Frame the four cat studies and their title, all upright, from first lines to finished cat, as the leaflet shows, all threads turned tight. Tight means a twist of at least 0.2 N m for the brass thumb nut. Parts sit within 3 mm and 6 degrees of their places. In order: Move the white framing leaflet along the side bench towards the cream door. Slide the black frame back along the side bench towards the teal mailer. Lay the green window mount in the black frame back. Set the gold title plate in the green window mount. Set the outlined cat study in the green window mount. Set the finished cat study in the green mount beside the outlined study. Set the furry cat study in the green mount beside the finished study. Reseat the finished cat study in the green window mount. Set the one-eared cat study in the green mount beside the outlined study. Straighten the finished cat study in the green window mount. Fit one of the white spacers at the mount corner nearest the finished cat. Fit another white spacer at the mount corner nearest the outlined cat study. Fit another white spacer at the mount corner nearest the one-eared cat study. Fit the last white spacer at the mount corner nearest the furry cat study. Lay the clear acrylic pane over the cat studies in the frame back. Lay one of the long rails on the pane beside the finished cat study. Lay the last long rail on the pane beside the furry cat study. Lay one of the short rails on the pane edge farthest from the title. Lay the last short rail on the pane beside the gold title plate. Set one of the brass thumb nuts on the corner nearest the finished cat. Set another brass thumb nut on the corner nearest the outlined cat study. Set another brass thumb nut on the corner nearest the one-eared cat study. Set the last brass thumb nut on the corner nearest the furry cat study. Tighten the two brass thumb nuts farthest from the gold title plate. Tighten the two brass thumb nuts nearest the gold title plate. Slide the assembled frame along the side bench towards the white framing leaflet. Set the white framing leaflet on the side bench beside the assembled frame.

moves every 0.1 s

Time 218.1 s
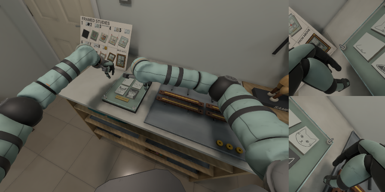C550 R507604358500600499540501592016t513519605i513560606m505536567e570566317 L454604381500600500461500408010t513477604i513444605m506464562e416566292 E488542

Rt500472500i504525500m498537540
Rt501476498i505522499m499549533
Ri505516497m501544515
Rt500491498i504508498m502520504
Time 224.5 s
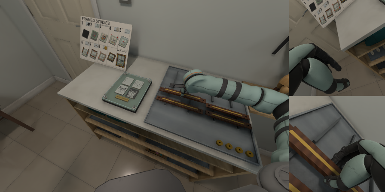C549 R556611354500600500538500593023t513521604i520556605m505557605e612563294 L372583304500600500494500400010t513477604i513444605m506464562e375513212 E488542

R490472501500492500500
R483481502500486500500
R479489502500482501500
R478495502500482501500
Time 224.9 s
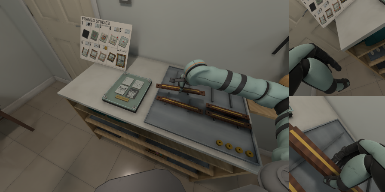C549 R549603355500600500520500598023t513521604i520556605m505556605e611561296 L372583304500600500494500400010t513477604i513444605m506464562e375513212 E488542

R478498502500482500500
R478499502500482500500
R479499501501482501500
R479498501501482501500
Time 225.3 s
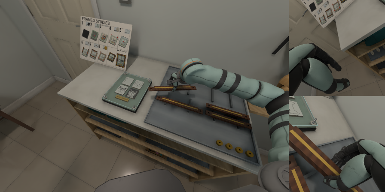C549 R539603356500600500492500600023t513521604i520556605m505556605e608564298 L372583304500600500494500400010t513477604i513444605m506464562e375513212 E488542

R479498502500482500500
R478498502500482500500
R478499501500482501500
R478499502500482501500
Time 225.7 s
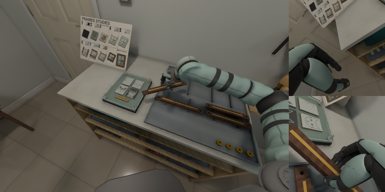C549 R529603358500600499465500594023t513521604i520556605m505556605e604566301 L372583304500600500494500400010t513477604i513444605m506464562e375513212 E488542

R479498502500482500500
R479498501500482500500
R478498502500481501500
R478498502501482501500
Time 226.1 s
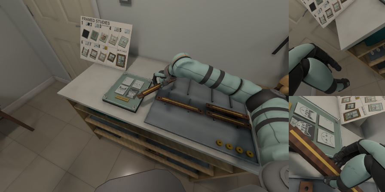C549 R520603359500600499441501580023t513521604i520556605m505556605e598568305 L372583304500600500494500400010t513477604i513444605m506464562e375513212 E488542

R479499501501482500500
R479499501500482500500
R479498502500482500500
R479499502500482500500
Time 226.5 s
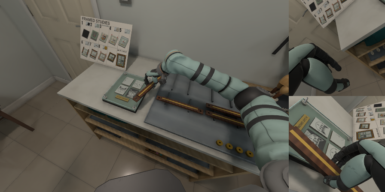C549 R510603360500600499421501561023t513521604i520556605m505556605e591570309 L372583304500600500494500400010t513477604i513444605m506464562e375513212 E488542

R479501502500482501500
R480503501500483501500
R487510501500488500500
R494516500501494500500
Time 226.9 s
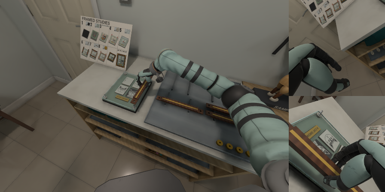C549 R502606361500600499409501541023t513521604i520556605m505556605e583572312 L372583304500600500494500400010t513477604i513444605m506464562e375513212 E488542

R498511499
R501503499
R502499499500500500500
hold
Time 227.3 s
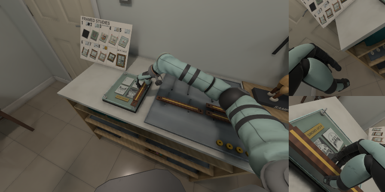C549 R501609361500600500408500539023t513521604i520556605m505556605e582574312 L372583304500600500494500400010t513477604i513444605m506464562e375513212 E488542

Rt503520494m500491497
hold
hold
Rt502520494
hold
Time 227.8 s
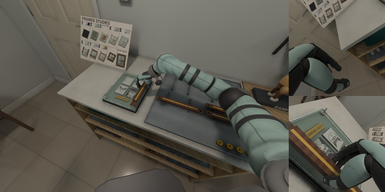C549 R501609361500600500408500539023t513521604i520556605m505556605e582574312 L372583304500600500494500400010t513477604i513444605m506464562e375513212 E488542

Rt501520494
hold
hold
hold
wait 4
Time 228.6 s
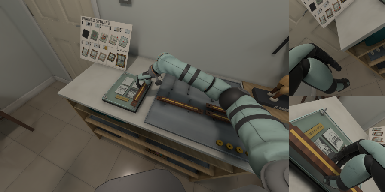C549 R501609361500600500408500539023t513521604i520556605m505556605e582574312 L372583304500600500494500400010t513477604i513444605m506464562e375513212 E488542

R500501499500500501500
R500504498501500502500
R500505498
R501505499
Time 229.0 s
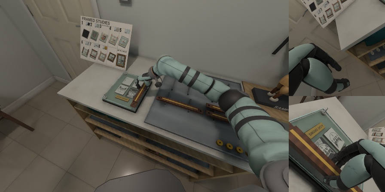C549 R500611361499600500408499539023t513521604i520556605m505556605e582575311 L372583304500600500494500400010t513477604i513444605m506464562e375513212 E488542

R501504499
R501503499
hold
hold
hold
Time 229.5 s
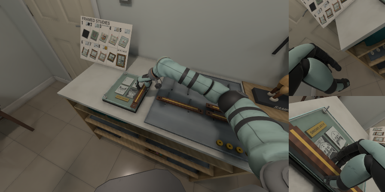C549 R500613361499600500408499539023t513521604i520556605m505556605e582576310 L372583304500600500494500400010t513477604i513444605m506464562e375513212 E488542

R501502499
R502506498
R502506498
R501505499
